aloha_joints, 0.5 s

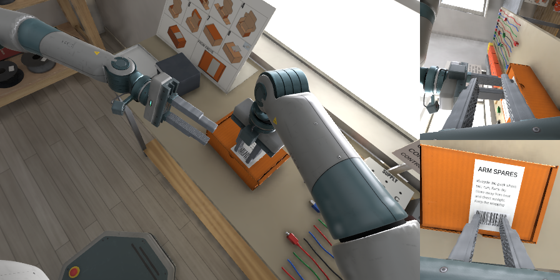R joints 111 12 -105 79 -68 84 65, 656 -11 81, 0 0 -100, -3 -100 0, 35. L joints 101 59 -108 120 5 13 12, 582 73 161, 27 -95 -15, -35 5 -94, 40. Torso joints 605. Base. Camera 389 -88 601, 37 29 -88, 74 -67 9
[1.770, 1.026, -1.879, 2.101, 0.085, 0.228, 0.218, 0.31, 1.939, 0.209, -1.839, 1.376, -1.187, 1.464, 1.127, 0.27, 0.605, 0.000, 0.000, 0.000]

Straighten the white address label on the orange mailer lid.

[1.906, 1.074, -1.972, 2.021, 0.094, 0.376, 0.265, 0.39, 2.038, 0.460, -1.771, 1.558, -1.151, 1.474, 1.089, 0.36, 0.605, 0.000, 0.000, 0.000]
